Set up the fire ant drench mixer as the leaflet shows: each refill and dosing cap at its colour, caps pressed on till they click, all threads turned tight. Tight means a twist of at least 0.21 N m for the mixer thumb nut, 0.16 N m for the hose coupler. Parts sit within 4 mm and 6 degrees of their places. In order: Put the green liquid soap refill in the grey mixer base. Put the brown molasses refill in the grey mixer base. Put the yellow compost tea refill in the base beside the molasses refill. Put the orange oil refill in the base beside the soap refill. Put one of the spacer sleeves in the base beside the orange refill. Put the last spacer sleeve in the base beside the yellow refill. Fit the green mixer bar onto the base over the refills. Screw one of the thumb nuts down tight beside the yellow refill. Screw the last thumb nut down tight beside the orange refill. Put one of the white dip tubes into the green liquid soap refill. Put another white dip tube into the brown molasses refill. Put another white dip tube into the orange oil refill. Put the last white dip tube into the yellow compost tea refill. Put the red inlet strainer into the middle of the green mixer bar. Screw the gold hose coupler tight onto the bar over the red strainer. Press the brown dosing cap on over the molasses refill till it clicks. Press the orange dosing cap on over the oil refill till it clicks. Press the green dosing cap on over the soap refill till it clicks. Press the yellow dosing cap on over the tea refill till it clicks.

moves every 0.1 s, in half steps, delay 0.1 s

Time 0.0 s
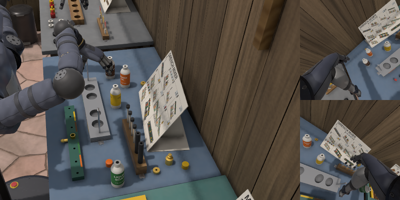C540 R454702535500600500599500513096t515488623i521606624m504606625r487607622l472604602e446657452 L416680636500600500401500487096t515512623i521394624m504394625r487393622l472396602e326675631

hold
B500500498
B500500491
B500500481
R501500498 B500500472
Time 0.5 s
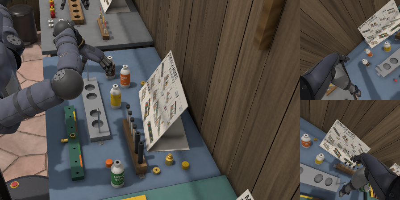C540 R454702533500600500599500511096t515488623i521606624m504606625r487607622l472604602e446657451 L418681635500600500401500489096t515512623i521394624m504394625r487393622l472396602e327675632

R502500497 L502500497 B500500464
L502498497 B500500456
L502498497 B500500448
R499500497 B500500442
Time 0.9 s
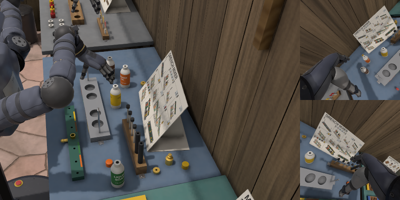C540 R457702520500600500600500499096t515488623i521606624m504606625r487607622l472604602e440657441 L434680625500600500400500501096t515512623i521394624m504394625r487393622l472396602e341675633

L501500498 B500500436
B500500431
B500500427
B500500424
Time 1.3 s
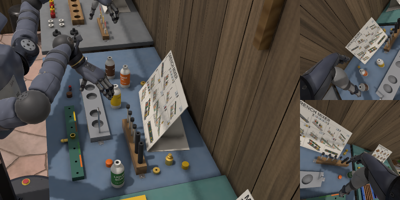C540 R459702501500600500598500482096t515488623i521606624m504606625r487607622l472604602e427657424 L455681608500600500402500518096t515512623i521394624m504394625r487393622l472396602e367675632

B500500422
R499500497 L499500497 B500500421
B500500420
B500500421
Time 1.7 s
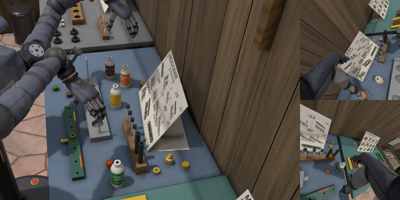C540 R455702471500600500590500456096t515488623i521606624m504606625r487607622l472604602e406657408 L480681575500600500410500544096t515512623i521394624m504394625r487393622l472396602e398675624

B500500423
B500500426
R499498502 L499498502 B500500430
B500500436
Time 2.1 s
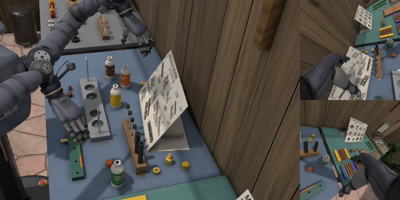C540 R445702447500600500577500436096t515488623i521606624m504606625r487607622l472604602e382657397 L494681542500600500423500564096t515512623i521394624m504394625r487393622l472396602e426675609

B500500442
L499500502 B500500448
B500500455
B500500463
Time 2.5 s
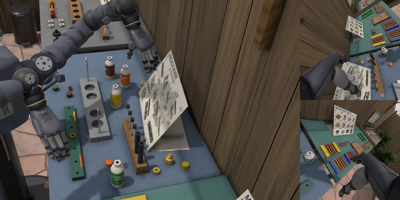C540 R434702431500600500565500424096t515488623i521606624m504606625r487607622l472604602e363657392 L499680517500600500435500576096t515512623i521394624m504394625r487393622l472396602e445675593

R501500503 B500500472
L501500503 B500500480
L500500504 B500500489
R502500501 B496500497
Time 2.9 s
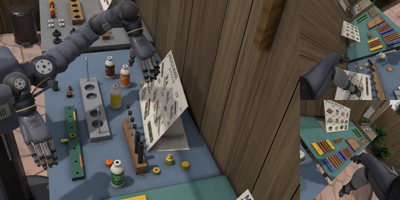C540 R429702424500600500559500419096t515488623i521606624m504606625r487607622l472604602e353657392 L500681505500600500441500581096t515512623i521394624m504394625r487393622l472396602e453675583

B485500501
B470500501
B458500500
B455500500
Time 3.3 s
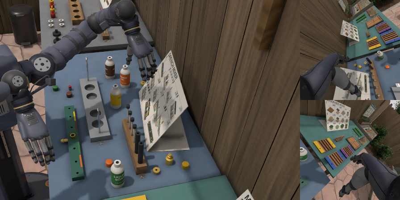C540 R426703429499600501558501419096t515488623i521606624m504606625r487607622l472604602e348657397 L497681509500600501442499581096t515512623i521394624m504394625r487393622l472396602e449675588

B461500501
B474500501
hold
B500500505
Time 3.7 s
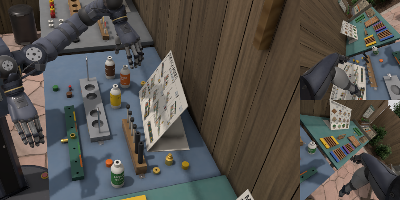C540 R414701445500600499559499419096t515488623i521606624m504606625r487607622l472604602e339657411 L485680526501600499441501581096t515512623i521394624m504394625r487393622l472396602e439675602

B501500513
B500500522
L496496511 B500500530
R498496508 L497498510 B500500538
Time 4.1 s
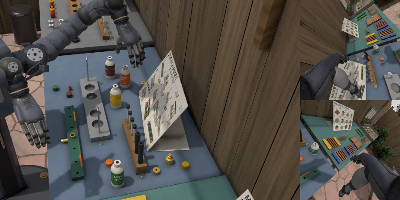C540 R418702446500600500561500421096t515488623i521606624m504606625r487607622l472604602e343657411 L486681529500600500439500579096t515512623i521394624m504394625r487393622l472396602e436675606

B500500544
B500500551
L500500500 B500500557
R498498503 B500500562
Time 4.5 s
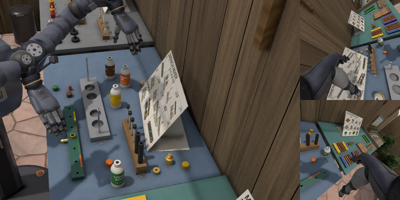C540 R429702460500600500573500432096t515488623i521606624m504606625r487607622l472604602e357657413 L482681553500600500427500568096t515512623i521394624m504394625r487393622l472396602e424675619

B500500567
B500500572
B500500575
R500500500 B500500578
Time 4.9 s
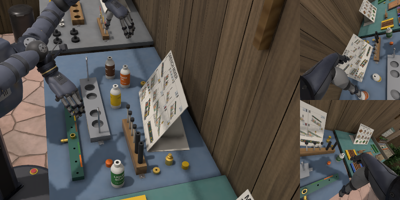C540 R439702482500600500586500449096t515488623i521606624m504606625r487607622l472604602e379657420 L472681584500600500414500551096t515512623i521394624m504394625r487393622l472396602e401675635

L497498501 B500500580
B500500581
B500500581
B500500580
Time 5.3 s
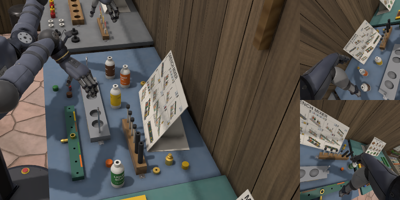C540 R445702509500600500596500471096t515488623i521606624m504606625r487607622l472604602e402657434 L451680616500600500404500529096t515512623i521394624m504394625r487393622l472396602e371675648

B500500579
B500500577
B500500574
B500500570
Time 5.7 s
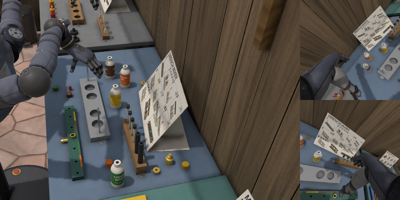C540 R444702535500600500600500495096t515488623i521606624m504606625r487607622l472604602e421657453 L425680641500600500400500505096t515512623i521394624m504394625r487393622l472396602e339675652

B500500565
L501500498 B500500560
B500500554
B500500548
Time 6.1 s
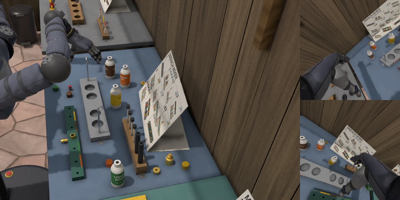C540 R440702554500600500599500513096t515488623i521606624m504606625r487607622l472604602e432657472 L402680655500600500401500487096t515512623i521394624m504394625r487393622l472396602e312675650

R501500498 L501500498 B500500540
B500500533
R502500497 B500500526
L502498497 B500500518
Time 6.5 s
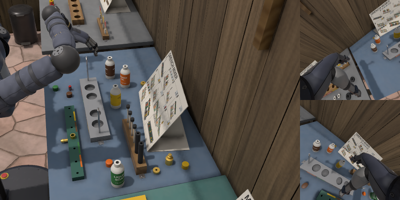C540 R434702568500600500597500526096t515488623i521606624m504606625r487607622l472604602e438657485 L384681662500600500403500474096t515512623i521394624m504394625r487393622l472396602e295676646

R502500497 L504498498 B500500509
hold
R501500498
hold
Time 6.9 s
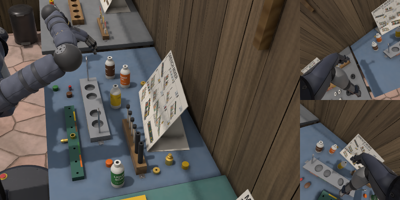C540 R433702571500600500596500529096t515488623i521606624m504606625r487607622l472604602e439657488 L380680664500600500404500471096t515512623i521394624m504394625r487393622l472396602e291675645

hold
hold
L503502499
L511506502500502500500
L520514502500506500500e520514517
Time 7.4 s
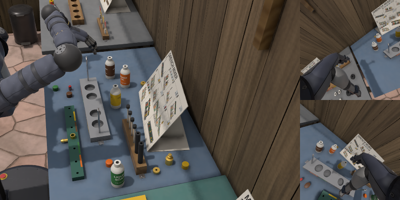C540 R433702571500600500596500529096t515488623i521606624m504606625r487607622l472604602e439657488 L380681664500600500404500471096t515512623i521394624m504394625r487393622l472396602e291675645

L530522504499508502500e531530527
L544532505499510502500e544534532
L554538503500512500500e552542535
L563542499502514501500e564548537
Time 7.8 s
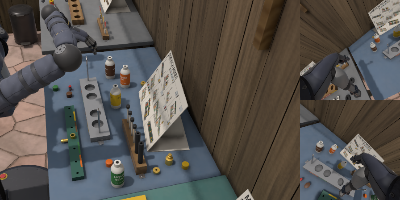C540 R433702571500600500596500529096t515488623i521606624m504606625r487607622l472604602e439657488 L388687665499600500403499478096t515512623i521394624m504394625r487393622l472396602e298681650

L570544495501514503500e572550535
L577548487499516502500e580554530
L582550478500516500500
L587550470500516500500
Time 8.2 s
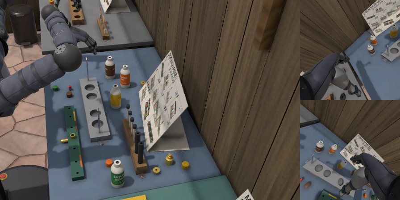C540 R433702570500600500596500529096t515488623i521606624m504606625r487607622l472604602e439657488 L402695663498600500401498488096t515512623i521394624m504394625r487393622l472396602e314692658

L587548462500518500500
L583544456501518498500e590558501
L577538455501514498500e589554494
L570534451501514498500e580546489
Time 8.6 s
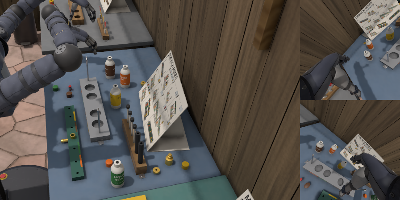C540 R433702571500600500596500529096t515488623i521606624m504606625r487607622l472604602e439657488 L423707654499600500400499503096t515512623i521394624m504394625r487393622l472396602e335705661

L563528451501512498500e569542485
L551524456501510498500e558536483
L540518463499508497500e546526485
L528512472498506499500e535518488
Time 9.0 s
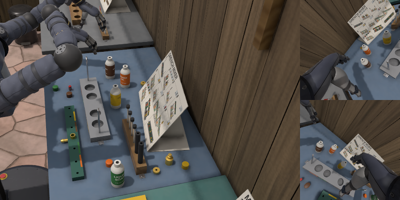C540 R433702570500600500596500529096t515488623i521606624m504606625r487607622l472604602e439657488 L436713644500600500401499511096t515512623i521394624m504394625r487393622l472396602e351714658

L517506482500504500500e521510491
Le509504496
hold
L498500499
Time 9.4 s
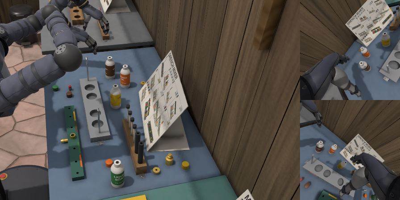C540 R433702570500600500596500529096t515488623i521606624m504606625r487607622l472604602e439657488 L440715641500600500401500514096t515512623i521394624m504394625r487393622l472396602e357717656

hold
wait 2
Li501500500r500513502l500503502
Li502500500m501500500r501546492l502524507
Li502500500m502500500r502561468l506556494
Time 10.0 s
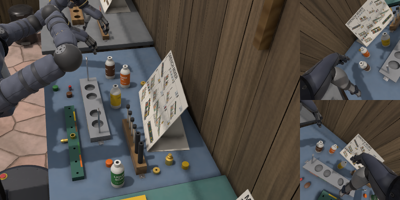C540 R433702570500600500596500529096t515488623i521606624m504606625r487607622l472604602e439657488 L440715641500600500401500514096t515512623i522395624m504394625r488401623l472398603e356717656

Lr502550450l507561465
Lr501520456l504538454
Lr501504475l501510464
Ll500499488
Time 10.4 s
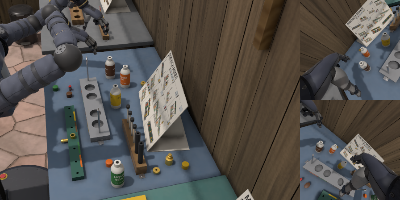C540 R433702570500600500596500529096t515488623i521606624m504606625r487607622l472604602e439657488 L440715641500600500401500514096t515512623i523394624m506394625r489460572l478463569e356717656

Lr501500498l501500497
Lr500500499l501500498
Ri501500500r500487501l500497502 Lr500500499
Ri502500500m501500500r500460494l502476507
Ri502500500m502500500r502439468l506444494 Ll500499499
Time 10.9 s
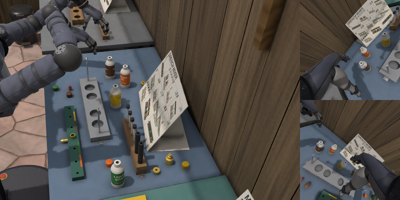C540 R433702570500600500596500529096t515488623i521606624m504606625r487604622l472604603e439657488 L440715641500600500401500514096t515512623i523394624m506394625r490460567l479462560e356717656

Rm502500500r503449451l507439465
Rr502476453l504462454
Rr501495474l501490464
Rl500500488
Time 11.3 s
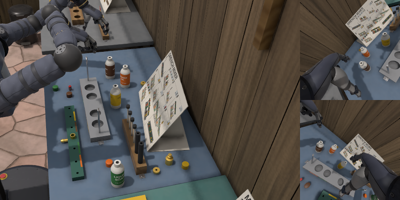C540 R433702570500600500596500529096t515488623i523606624m506606625r490540576l479538575e439657488 L440715641500600500401500514096t515512623i523394624m506394625r490460566l479461560e356717656

R501500498t500501501i501497501m500498500r500500497l501501495 L501500498t500498501i501503501m500502500
R506506485500502500500t500510501i501487501m500490500 L512512495500502500500t500490501i501513501m500510500
R515516462t500512501i500485501m500488500 L525528489500504500500t500489501i500515501m500512500
R528524433500504500500t500515501i500488500m500488500 L547546479500506500500t500486501i500512500m500512500
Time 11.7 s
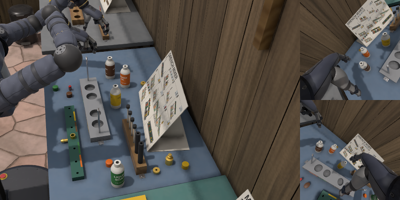C540 R434702569500600500596500528096t515491624i524601626m506603625r490540566l479539560e440657487 L440716641500600500401500514096t515509624i524399626m506397625r490460566l479461560e357718655

R540526407500508500500t500513500i500490500m500488500 L569560473500508500500t500488500i500510500m500512500
R544524392500510500500t500513500i500489500m500488500 L573568470500508500500t500488500i500511500m500512500
R545522387500510500500t500506500i500491500m500488500 L562572473501508498500t500489500i500509500m500512500
R545522387499510502500t500505500i500496500m500495500 L539568485t500494500i500502500m500502500r500500499
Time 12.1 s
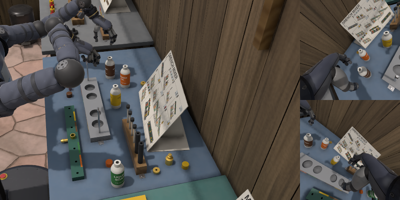C540 R442708551500600500597500523062t515508624i524584626m506587625r490540566l479539560e443662468 L454728636499600499402499520063t515493624i524416626m506413625r490460566l479461560e365723651

R545522387499510502500t500504500i500498500m500496500 L517562494501502498500t500501500i500501500m501501500r500500499
R545520387498510499500 L506546497t500499500i500502500m500502500
R545522387498510499500t500503500i500497500m500497500l500500499 L501532498t501487499i499509499m500509499r500500498l500500498
R546524385500510500500t499500500i500499500m500499500 L501516498t500497500i500501500m500503500r500500501l501500500
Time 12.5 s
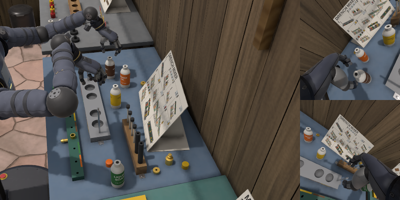C540 R451712529500600501599500517051t515513624i524579626m506580625r490540566l479539560e441670441 L459741634500600500402500522055t515488625i524419626m506417625r490460566l479461559e366729648

R546524385500510500500t499500500e444542393 Lr500500501l500500501
R546526385497510501500i500501500e437540401 L498500499
R545526387498508499500e432542414
R544528389498510499500e430542422 L499500502
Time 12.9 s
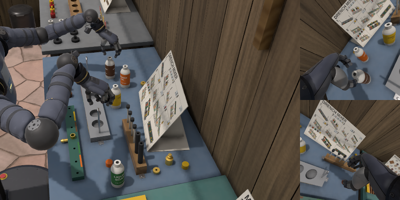C540 R462718500500600500600500508049t515515624i524578626m506579625r490540566l478539559e429680417 L460744633500600500402500522048t515485625i524421626m506422625r490460566l478461560e366730648

R545530390500510500500t501500500e430540437
R545534390500510500500e429538443
R544540392498510499500
R540544399498508499500
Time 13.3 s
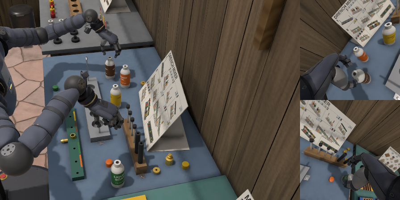C540 R473725475500600500600500501049t515515624i524579626m506579625r490540566l478539559e413689402 L460744634500600500402500522049t515485625i524421626m506421625r490460566l478461560e365730648

R536548410500508500500
R528552433500506500500
R517554459499504497500
R508544479
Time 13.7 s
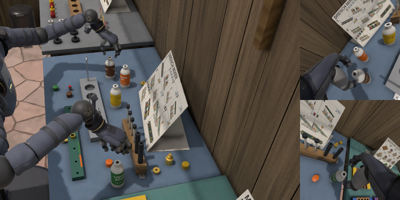C540 R481736455499600500600501496049t515515624i524579626m506579625r490540566l478539559e403694396 L460744634500600500402500522049t515485625i524421626m506421625r490460566l478461560e366730648

R501532494500502500500
R500518500
hold
R499500502
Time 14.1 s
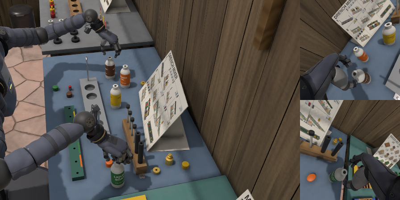C540 R482744453500600500600500494049t515515624i524579626m506579625r490540566l478539559e401695395 L460744634500600500402500522049t515485625i524421626m506421625r490460566l478461560e366730648

R499500502
hold
hold
R502520504t500505500i500494500m500495500
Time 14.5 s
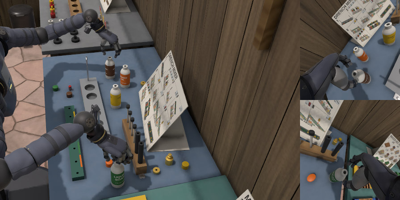C540 R482744453500600500600500494049t515515624i524579626m506579625r490540566l478539559e401695395 L460744634500600500402500522049t515485625i524421626m506421625r490460566l478461560e366730648

R503540506
R501540505t500505500i500494500m500495500
R502528504t500504500i500494500m500495500
R500514500t500504500i500494500m500495500
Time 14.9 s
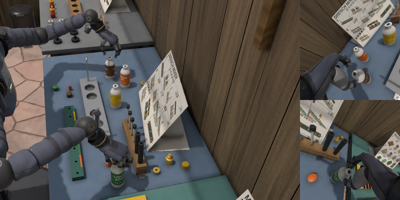C540 R482751454500600500600500494038t515519624i524572626m506573625r490540566l478539559e402696396 L460744634500600500402500522049t515485625i524421626m506421625r490460566l478461560e366730648

Rt500504500i500494500m500495500
Rt500504500i500494500m500495500
Rt499504500i500494500m500495500
Rt499505500i500494500m500495500
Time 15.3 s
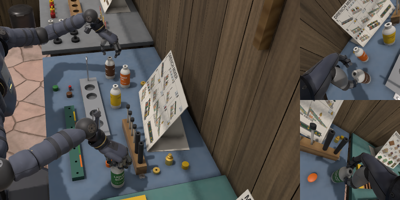C540 R482752454500600500600500494028t516524624i524565626m506568625r490540566l478539559e403696396 L460744634500600500402500522049t515485625i524421626m506421625r490460566l478461560e366730648

Rt500505500m500495500
Rt500505500i500499500m500495500
Rt500500499m500495500
R500500500t500499500m500495500
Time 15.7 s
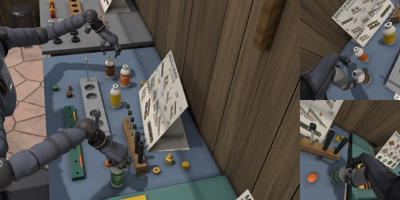C540 R482752454500600500600500494019t515527625i524563626m506561626r490540566l478539559e403696396 L460744634500600500402500522049t515485625i524421626m506421625r490460566l478461560e366730648

Rt501507498i499494498m500498498
Rt502517496i499490497m500495497r500501498l500501498
Rt502521495i498490497m500495497r500500497l501500497
R499494502i498490497m500494497r500500497l501501497
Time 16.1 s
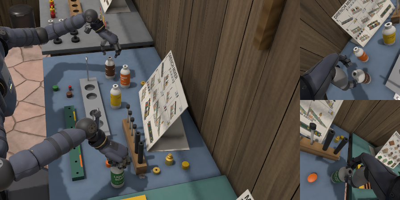C540 R482752454500600500600500494017t515528624i524561626m506559625r490540565l478539558e403696396 L460744634500600500402500522049t515485625i524421626m506421625r490460566l478461560e366730648

R500472504i498489497m500493497r500500497l501501498
R503446511500498500500i498488496r500500497l501501498
R506428541500494500500t502520493i498487495m499491496l500500498
R510418575500490500500t503523492i497486495m499490496r500500497l500500498e553476528
